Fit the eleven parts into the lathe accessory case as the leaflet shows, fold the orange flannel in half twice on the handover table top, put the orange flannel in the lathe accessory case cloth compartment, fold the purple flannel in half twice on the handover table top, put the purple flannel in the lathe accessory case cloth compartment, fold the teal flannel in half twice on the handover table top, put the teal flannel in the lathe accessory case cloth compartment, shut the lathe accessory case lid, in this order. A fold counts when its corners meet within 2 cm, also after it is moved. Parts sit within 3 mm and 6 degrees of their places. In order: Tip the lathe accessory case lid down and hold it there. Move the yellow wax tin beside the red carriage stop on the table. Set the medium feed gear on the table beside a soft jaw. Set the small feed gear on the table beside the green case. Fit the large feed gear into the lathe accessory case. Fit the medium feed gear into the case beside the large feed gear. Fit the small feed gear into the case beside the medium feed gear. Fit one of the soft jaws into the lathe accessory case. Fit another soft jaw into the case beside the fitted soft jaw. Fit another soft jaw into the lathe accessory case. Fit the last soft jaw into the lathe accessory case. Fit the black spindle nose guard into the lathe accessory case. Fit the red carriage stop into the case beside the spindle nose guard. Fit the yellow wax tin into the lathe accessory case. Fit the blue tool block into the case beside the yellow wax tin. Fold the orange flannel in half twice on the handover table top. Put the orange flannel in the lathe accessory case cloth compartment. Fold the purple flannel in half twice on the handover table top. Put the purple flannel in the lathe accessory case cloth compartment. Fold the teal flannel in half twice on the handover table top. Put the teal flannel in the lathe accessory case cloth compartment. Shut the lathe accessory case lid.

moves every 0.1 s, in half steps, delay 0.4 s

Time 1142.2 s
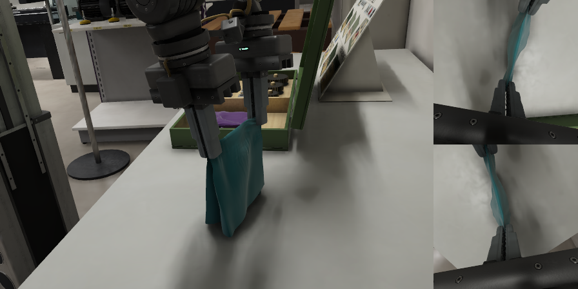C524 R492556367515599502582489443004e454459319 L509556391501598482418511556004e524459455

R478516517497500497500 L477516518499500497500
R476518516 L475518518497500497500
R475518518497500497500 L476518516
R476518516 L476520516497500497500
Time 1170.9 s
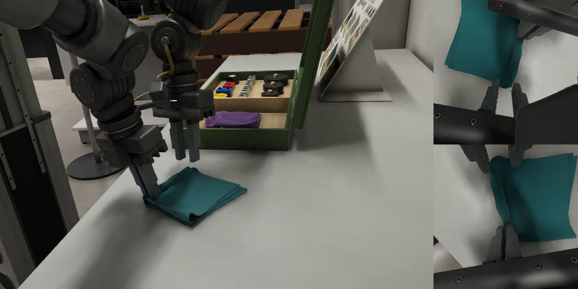C524 R463587393519598504584486448005e446489333 L478579411498599486416506554023e517481461

R499506497 L534500476504514500500
L519500486
hold
hold
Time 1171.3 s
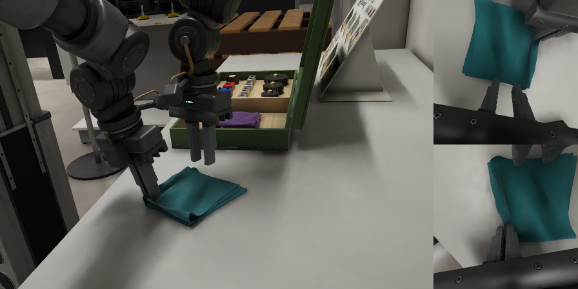C524 R463587393519598504584486448005e446489333 L486579405496600491422503563023e517478456

hold
hold
hold
L500502500
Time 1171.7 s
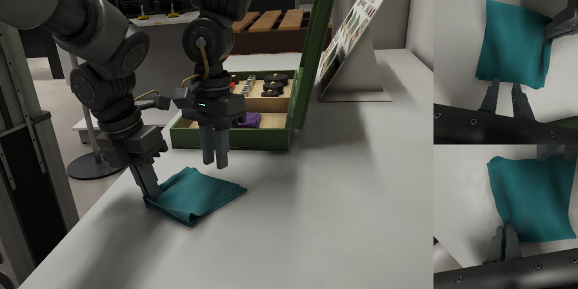C524 R463587393519598504584486448005e446489333 L491579402496600493426501567023e517476453

hold
hold
hold
L497504503503504499512
L497510507503508497522
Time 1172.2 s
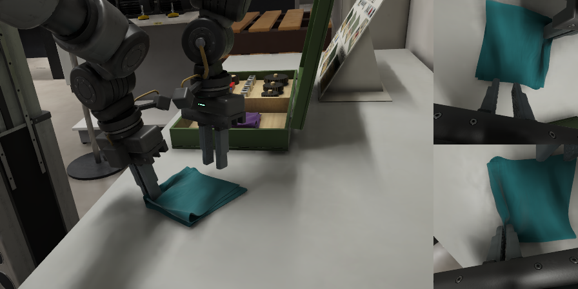C524 R463587393519598504584486448005e446489333 L491579402496600493426502567023e517476453

L496514509504512495500
L496512509504512495533
L496512509503510497500
L495512511503510497515
L495512511504510495500
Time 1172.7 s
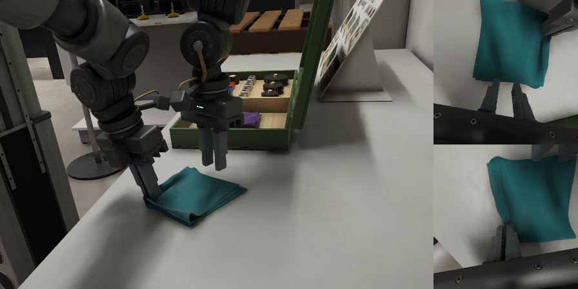C524 R463587393519598504584486448005e446489333 L491580403497600495429501570029e516477452

L496512509504510495500e494500484
L498516506
L501518503
L500518500
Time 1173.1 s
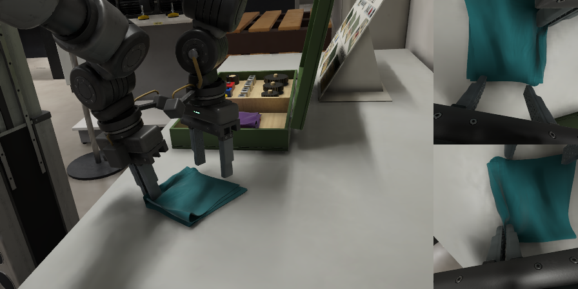C524 R463587393519598504584486448005e446489333 L490583405499600498434501575066e515478451

L500514500
L500512500
L500508500
L498506499
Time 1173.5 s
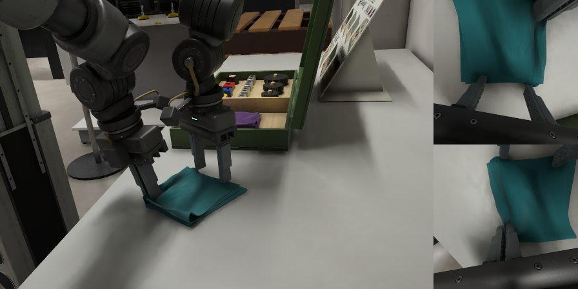C524 R463587393519598504584486448005e446489333 L489586406501600499437501578066e514479449

L500506500500502500503
L501506498
L502506496500502500507
hold
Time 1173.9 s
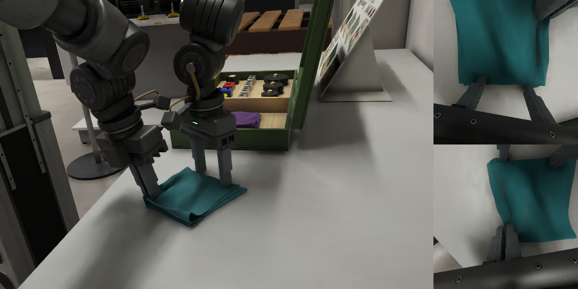C524 R463587393519598504584486448005e446489333 L489588406501600499437502578066e513480449

L502506496502502501504
L502506494
L502504494500502500500
L502504496500502500500
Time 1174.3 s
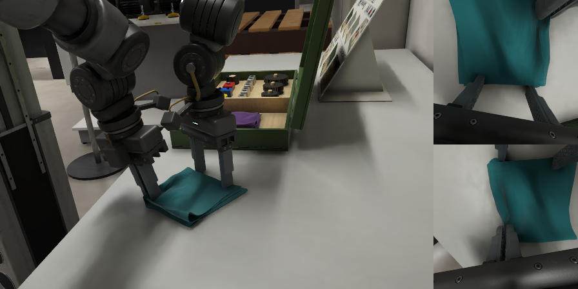C524 R463587393519598504584486448005e446489333 L489588406501600498438502578073e513480449

hold
hold
hold
L502506496502500501503
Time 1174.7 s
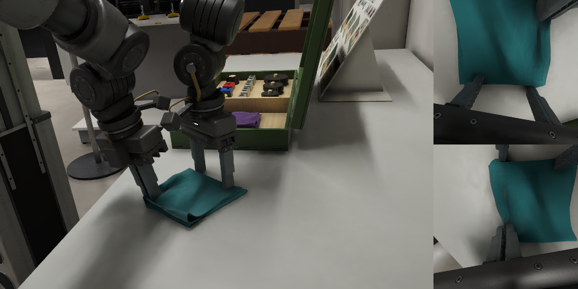C524 R463587393519598504584486448005e446489333 L490588405501600498439502579076e513480448

L502506496502502501500
hold
L503504499
L503498499
L501490498500500500497
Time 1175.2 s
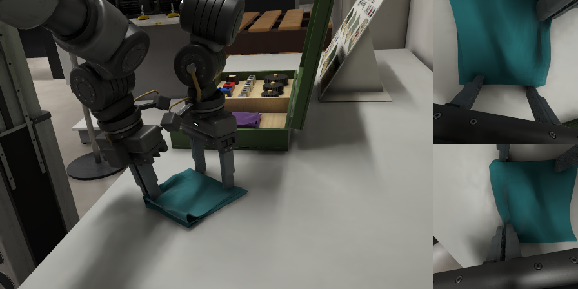C524 R463587393519598504584486448005e446489333 L490588405501600499439502580076e513480448

L500480500499498502500
L497472501499498502495
L496468505499496502500
L491470505497496503491
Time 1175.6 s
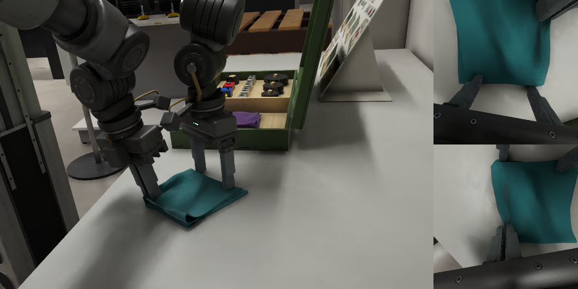C524 R463587393519598504584486448005e446489333 L490587405501600499440502580079e513480448

L486482507497492503500
L479490513494490504490
L474496515494486504500
L471500516492486503491
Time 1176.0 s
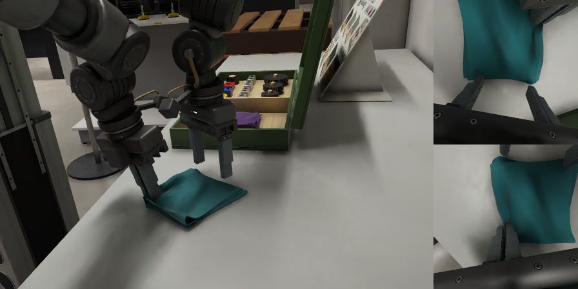C524 R463587393519598504584486448005e446489333 L489581405500600498438502579067e515477449

L469502517492484503500e504510526
L471500518492484503490
L471500516492486503500
L471500516492488503500
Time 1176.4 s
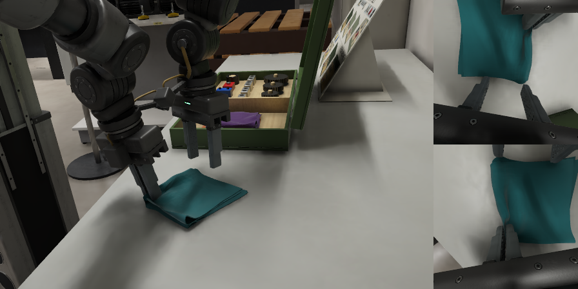C524 R463587393519598504584486448005e446489333 L485579408498600494432503574048e517477454

L482500512497492503500
hold
hold
hold
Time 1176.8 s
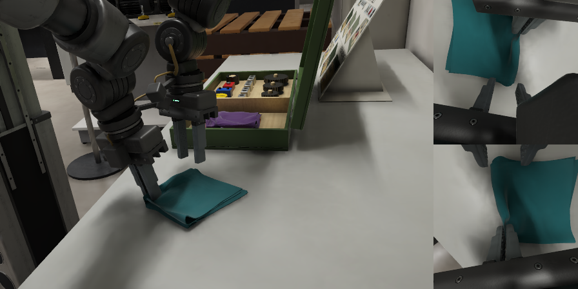C524 R463587393519598504584486448005e446489333 L479580411497599488425506566036e518479459

L500514500499506502500
L499526502501512503500
L501530503501510503500
L501526498
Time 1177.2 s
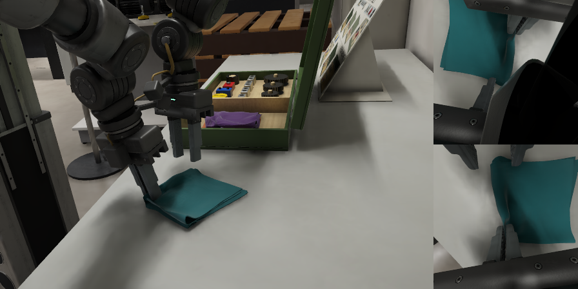C524 R463587393519598504584486448005e446489333 L477579412497599487423506564036e518481462

L500524500
L498520499
L500514500
L500510500
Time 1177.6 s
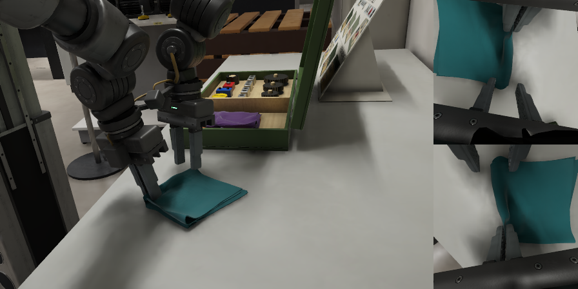C524 R463587393519598504584486448005e446489333 L477584413494599487427505568036e517483462

hold
L502506501500500500495
L503506499502500501500
L503506497502500501490
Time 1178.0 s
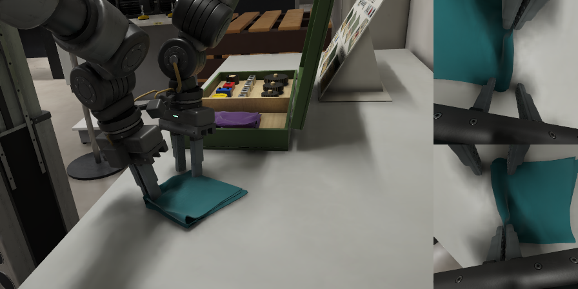C524 R463587393519598504584486448005e446489333 L477588413494599487427505568036e515485462

L506506496
L503506497502500501494
L506506496500500500500
L505506498500500500493
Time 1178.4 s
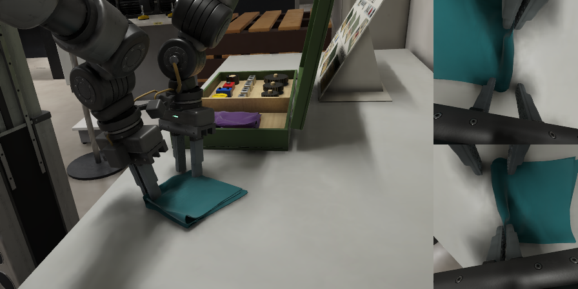C524 R463587393519598504584486448005e446489333 L477588412495599487427505568029e515485463

L506506496498500499500
L504506495
hold
hold
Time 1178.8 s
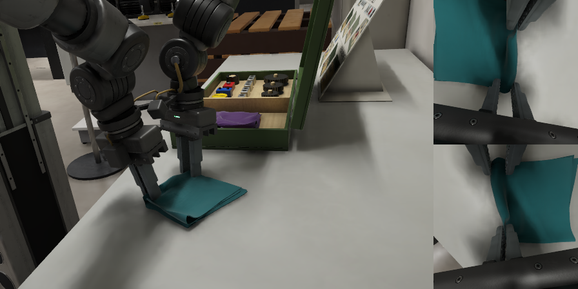C524 R463587393519598504584486448005e446489333 L478588412495599487427506568015e515485462

hold
L503502497491500490500
L503498497483500484506
L503496499486500492500
L505498498493500501511
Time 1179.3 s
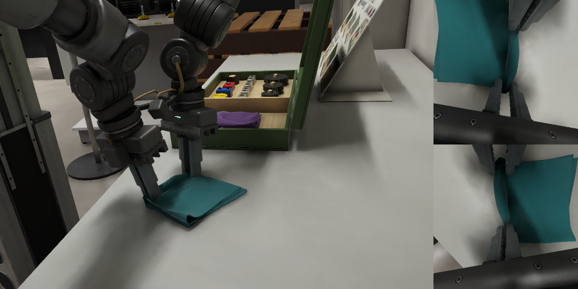C524 R463587393519598504584486448005e446489333 L479588411495599486427506568015e515485462

L506498496497500507500e508490506
L504500495500502511500
L502502496505500513497
L500506500512500514500
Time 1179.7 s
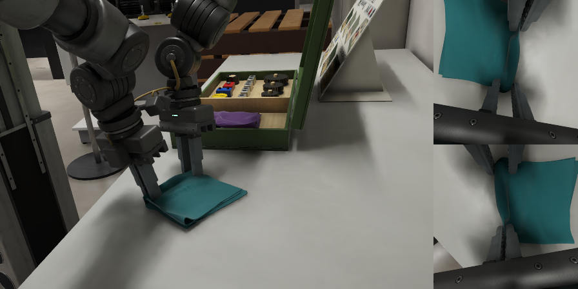C524 R463587393519598504584486448005e446489333 L479587411501598478428516568026e516486466

L500506500509500510500
L500504500505500504497
L501504498
L503504499500500500495
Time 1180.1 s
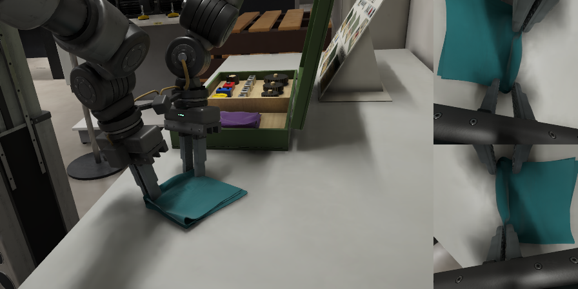C524 R463587393519598504584486448005e446489333 L480587410494598480427510568023e517485466

L503504497498500499500
L503504497
hold
hold
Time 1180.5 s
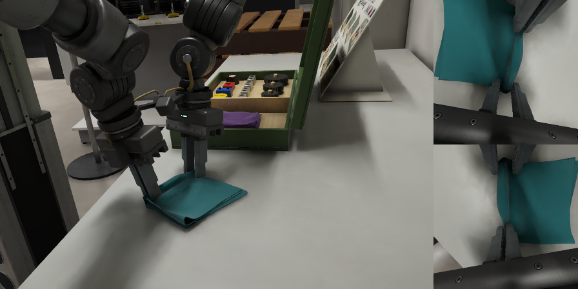C524 R463587393519598504584486448005e446489333 L480587410491598482427505568017e517484464

L503504497499500497496
L503504497499500497492
L503504497499500497500
L505504498497500497500
L505504498497500497500
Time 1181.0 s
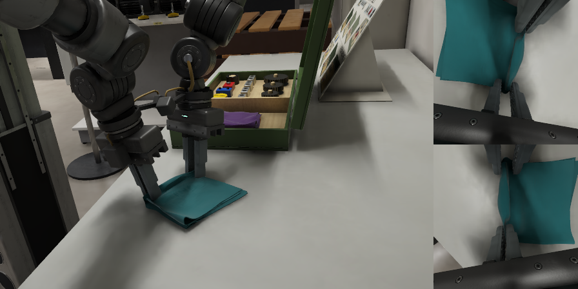C524 R463587393519598504584486448005e446489333 L480587410491598482427506568016e517484465

L505504498497500497500
hold
hold
L502504501
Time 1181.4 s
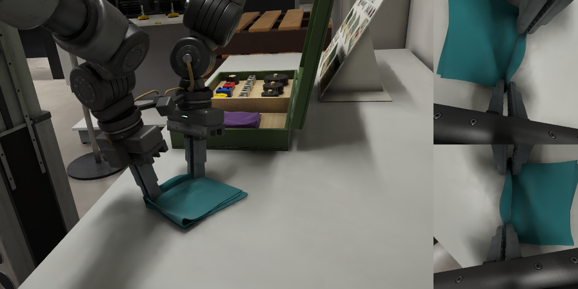C524 R463587393519598504584486448005e446489333 L481587409493598480427509568008e517484465

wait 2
R499498497501506503500 L503496499501502498500
R500490496501514503500 L503488499501504498500
R500486496502516501500 L503484497498504499495
R502484496500516500500 L503482497498504499500
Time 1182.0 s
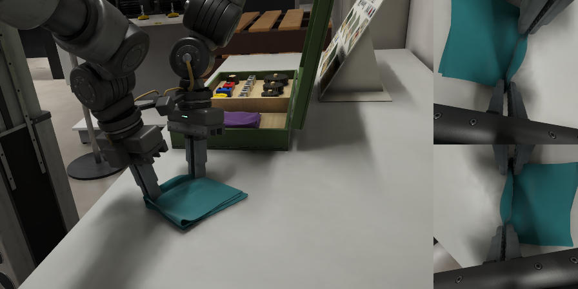C524 R463587393519598504584486448005e446489333 L481587408494598479428510568008e517484465

R503478497500516500500 L503478497500504500500
R504474495500516500500 L504474495501506498500
R508466492501516503500e511480496 L508468492
R512460488501516503500e516472494 L509460489500504500500
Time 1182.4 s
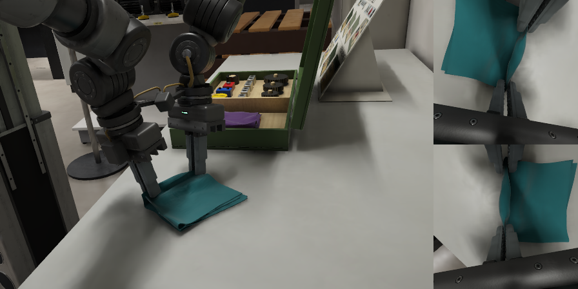C524 R463585392519598503579487441004e446489333 L482585408494597479429511570007e518483465

R513454486501514503500 L513454486500504500500
R513450484502514501500 L513450486500504500500
R513448484 L516448483e516456487
R516450483 L515450485
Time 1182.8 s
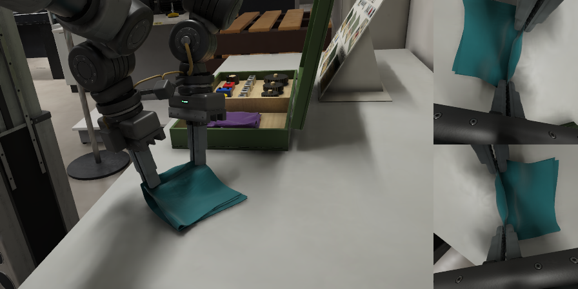C524 R464579391518598501572488432004e447487332 L483579407494598479432512572003e519479465

R516448483499500502500 L513448484502500501500
R513448484501498503500e522444490 L513448486
R512446488e526432490 L512446488501498503500
R511442489e525430491 L510442491
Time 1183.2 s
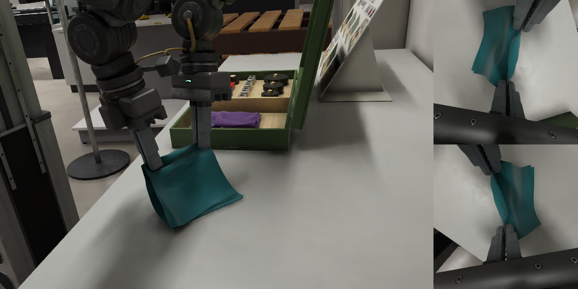C524 R467569388518598501567489427004e450481329 L486569404494598479433512573003e522472463

R508440492502498501500e524426495 L508440492502498501500
R508440492e521424496 L505440493502498501500
R508440491501498503500 L506440492502498501500
R508440491501498503500 L506440492502498501500
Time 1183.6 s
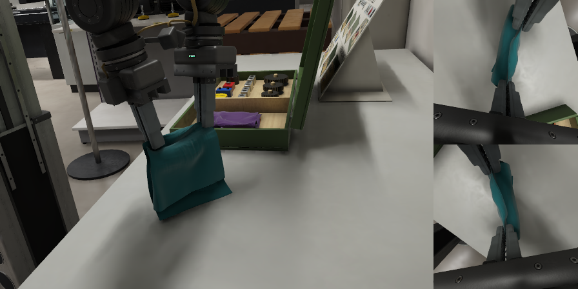C524 R470558384517599502568489427004e454470327 L489558401493598479432510573003e525463461

R508440491e509432495 L506440492502496501500
R506444492500498500500e510426498 L505444493
R504462495e506450502 L503464497
Re501484498 L501486498
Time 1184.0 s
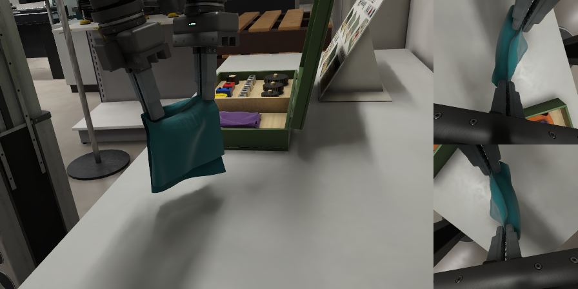C524 R472545383516599503569491428004e458455325 L490545400493598480431509572003e527454460

hold
hold
hold
hold
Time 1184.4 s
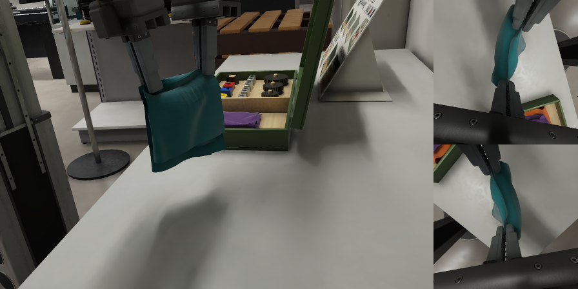C524 R473536381516599503570491429004e459443324 L491536399493598481430509571003e528446459

L499500502
hold
hold
hold
